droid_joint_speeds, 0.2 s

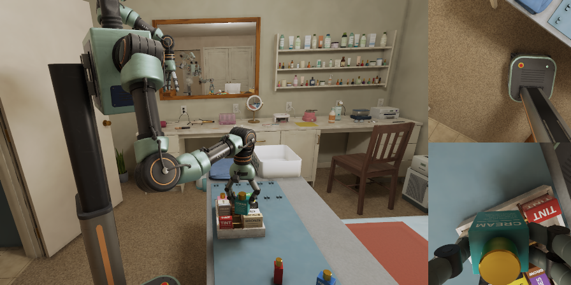R joints -13 26 115 26 -99 -117, 347 -334 178, 0 -1 -100, -61 79 -1, 44, tips 0 -31 145, 12 30 147, -12 30 147. L joints -4 145 128 -43 56 -65, 374 322 542, 0 0 -100, 0 -100 0, 126, tips 0 75 145, 12 -74 147, -12 -74 147. Torso joints 922. Base. Camera -119 -910 633, 50 81 -30, 85 -53 -3

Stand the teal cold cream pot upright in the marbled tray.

[-0.10, -0.66, 0.25, -0.62, -0.20, -0.91, 0.77, 0.000, 0.000, 0.000, 0.000, 0.000, 0.000, 0.000, 0.000, 0.000, 0.00, -0.01, 0.00, -0.01, 0.00, 0.01, 0.00, 0.000, 0.000, 0.000, 0.000, 0.000, 0.000, 0.000, 0.000, 0.000, 0.000, 0.000, 0.000, 0.00]
